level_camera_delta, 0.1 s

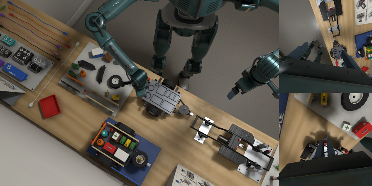R -5 1231 415, 0 100 0, -25 0 97, 11. L 393 903 316, 0 100 -1, -89 0 -46, 110. Base. Camera 2172, 0 95 32, 100 0 0

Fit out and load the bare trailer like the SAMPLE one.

R499502501500500500489 L500500500 B500500500
